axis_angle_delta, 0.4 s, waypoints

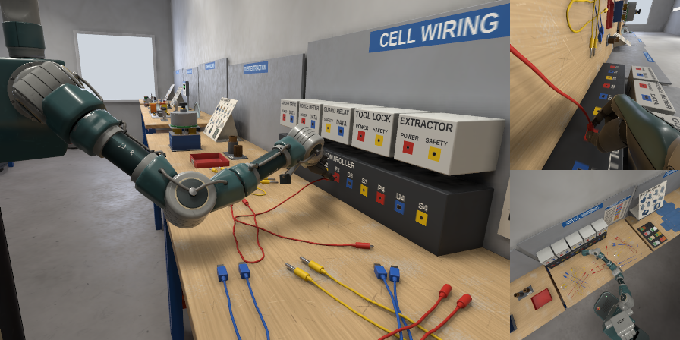R 720 -353 71, 76 -25 -60, 32 95 1, 1, tips 16 35 124, 16 58 126, 7 45 62, -10 43 56, -22 42 51. Base. Camera -65 -940 339, 63 74 -25, 76 -64 1

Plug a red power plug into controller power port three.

position: 0.4 -0.2 0.0; gripper: 0.0; thumb: -0.1 1.8 -0.7; index: 0.3 -1.8 -0.7; middle: 0.0 0.0 0.0; ring: -0.1 0.0 0.0; little: 0.1 -0.1 0.1
